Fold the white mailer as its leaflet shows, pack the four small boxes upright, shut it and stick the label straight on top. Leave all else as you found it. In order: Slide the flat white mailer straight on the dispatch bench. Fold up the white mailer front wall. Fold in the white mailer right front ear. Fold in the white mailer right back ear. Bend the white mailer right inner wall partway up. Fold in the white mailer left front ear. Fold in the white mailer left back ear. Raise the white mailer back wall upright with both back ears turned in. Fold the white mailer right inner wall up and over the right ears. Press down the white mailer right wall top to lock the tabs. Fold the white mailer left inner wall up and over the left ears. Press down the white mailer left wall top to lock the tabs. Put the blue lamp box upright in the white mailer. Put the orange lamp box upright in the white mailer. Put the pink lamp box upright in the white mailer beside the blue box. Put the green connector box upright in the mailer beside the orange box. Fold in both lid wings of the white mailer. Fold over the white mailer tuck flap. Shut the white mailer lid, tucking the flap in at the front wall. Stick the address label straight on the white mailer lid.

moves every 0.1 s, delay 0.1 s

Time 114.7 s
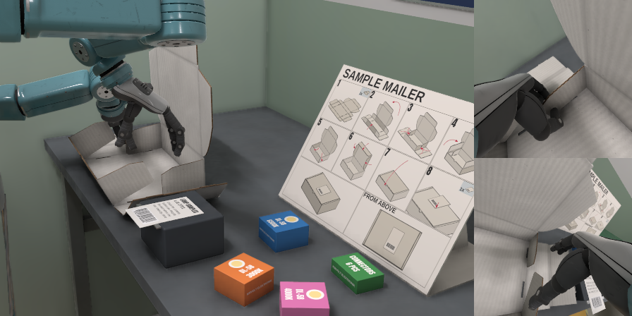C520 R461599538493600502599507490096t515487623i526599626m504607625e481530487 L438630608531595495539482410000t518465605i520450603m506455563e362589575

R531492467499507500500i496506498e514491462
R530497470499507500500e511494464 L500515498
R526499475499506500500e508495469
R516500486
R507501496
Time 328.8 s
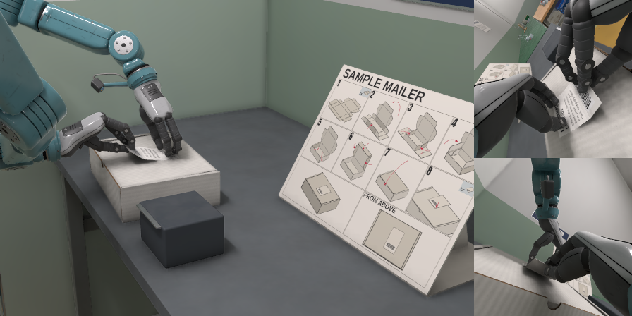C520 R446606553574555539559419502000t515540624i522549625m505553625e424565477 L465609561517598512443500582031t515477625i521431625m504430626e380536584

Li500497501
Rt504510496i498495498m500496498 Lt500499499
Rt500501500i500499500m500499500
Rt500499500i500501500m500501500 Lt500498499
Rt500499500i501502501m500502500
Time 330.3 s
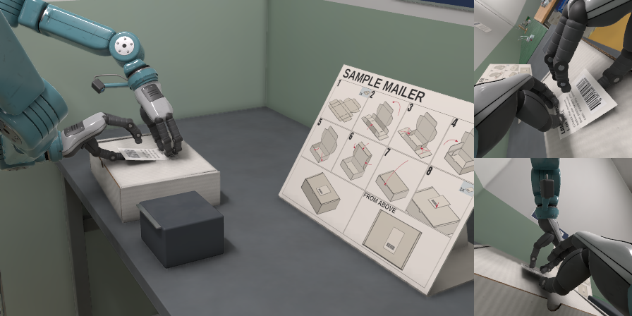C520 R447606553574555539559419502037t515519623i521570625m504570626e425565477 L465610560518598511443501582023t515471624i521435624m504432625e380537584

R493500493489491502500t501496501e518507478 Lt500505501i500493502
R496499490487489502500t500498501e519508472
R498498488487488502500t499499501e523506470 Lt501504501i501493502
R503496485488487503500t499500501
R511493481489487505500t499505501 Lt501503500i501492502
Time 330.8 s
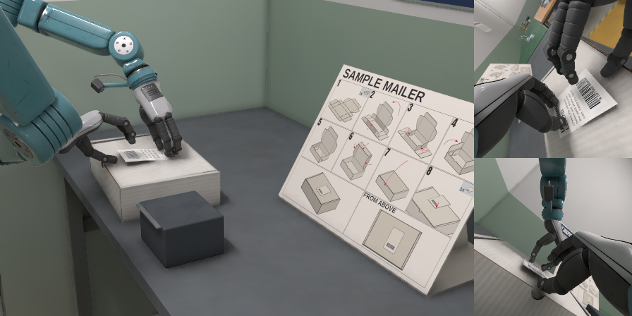C520 R444605549566564539559424526040t516516624i521570625m504570626e434567466 L465610561518598511443501582030t515476625i521433625m504430625e380536584

R520490475490486507500t499507500
R527487470492486509500t500507500 L498506502
R530486468492487510500t500504500e549472452 L499500502t500499500i500491501
R533486467492488510500e546465452 L495495499t500498500
R536486466492489509500e540459451 L487493494e491491514
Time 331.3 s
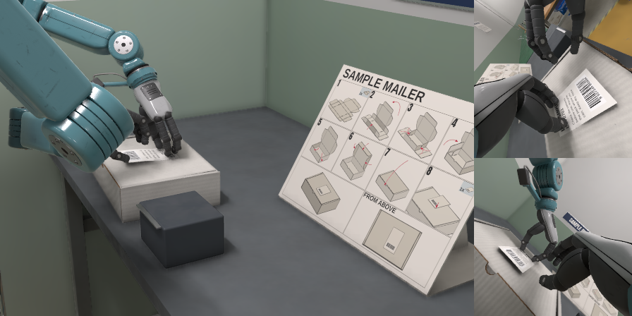C520 R454600535546579540558439553032t515523625i521570625m504570626e458559444 L465609561518598511443501582034t515479625i521429626m504430625e379536584

R538486465492490508500e532456451 L480496491i500503500e486491516
R540487466492493508500e524455454 L479502491i500506499
R540489467492494507500e517457458 L483508493
R538489470493495506500e511460463 L492512497
R533491474494496505500e506465470 L498512499i500501500
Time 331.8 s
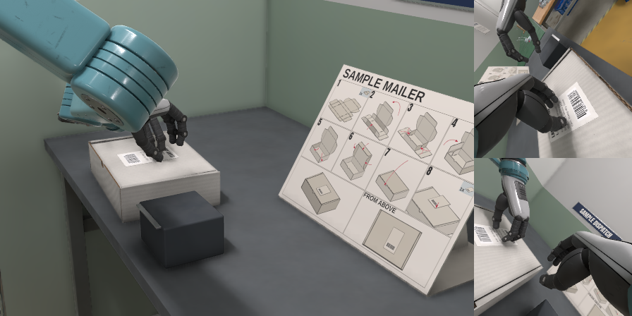C520 R473593517528590534556456571032t515523625i521570625m504570626e474537419 L456609557517598512443500582032t516477625i521429625m504430625e373534590

R527493479495496504500
R519496486496497503500 L498505502t500499500
R510498494 L498498502
L495494500t500499500
R500500500 L487492495
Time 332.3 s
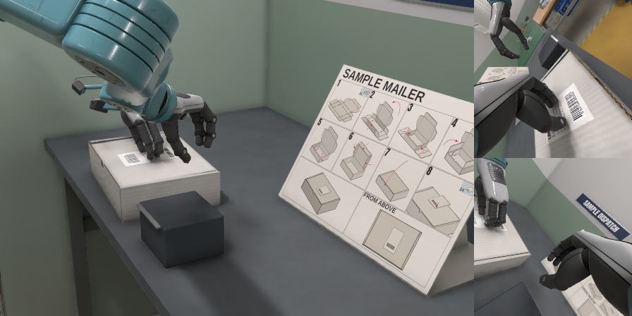C520 R485590507520594528554466577032t515524625i521570625m504570626e476524409 L456610557517598511443500582032t515477625i521430625m504430625e373534590

L480495491
L479502490
L484507492
L492511496
L497511499
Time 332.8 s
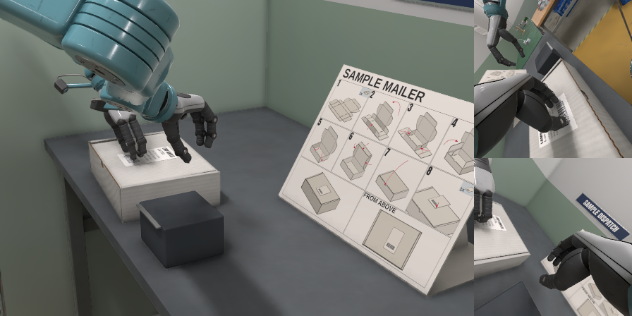C520 R485590507520594528554466577032t515524625i521570625m504570626e476524409 L447609553517598512443500582031t515476625i521430625m504430625e367533594

hold
L499507501
hold
Li500498501
hold
Li501497501
L499500503t500505500i501491501m500495500
L499486504500499501500t500512500i501484501m500489500
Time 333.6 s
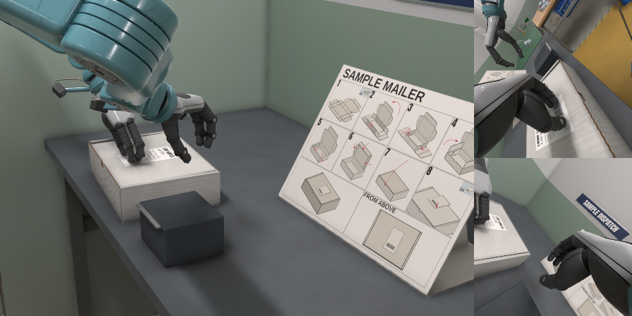C520 R485590507520594528554466577032t515524625i521570625m504570626e476524409 L447610552518598511443501582031t515477625i521432625m504430625e367534594

L501471508499497501500t500516500i501478500m500485500e496482511
L502462519496494501500t500511500i500489500e492478514
L503464527494492501500i499498500
L503470531493490501500i499503500
L503476529494490501500
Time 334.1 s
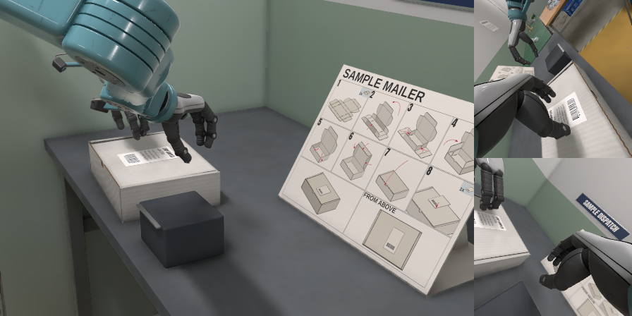C520 R485590507520594528554466577032t515524625i521570625m504570626e476524409 L447596560516598508437504577063t515492625i521412626m504415626e363526599

L503481524495492501500
L502487517496495501500
L501494508
L500499503500499500500
L500500500
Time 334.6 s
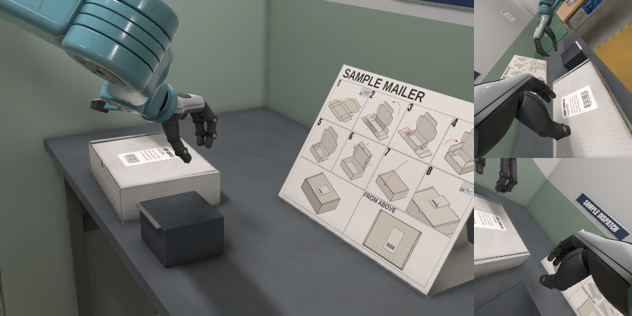C520 R485590507520594528554466577032t515524625i521570625m504570626e476524409 L448587570513599501428509568063t515492625i521414626m504414626e359523602

hold
hold
hold
hold
hold
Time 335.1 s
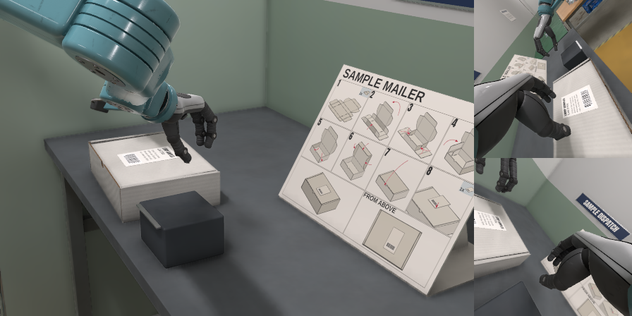C520 R485590507520594528554466577032t515524625i521570625m504570626e476525409 L448587570514599502427509568063t515492625i521414626m504414626e359523602

hold
hold
hold
hold
hold
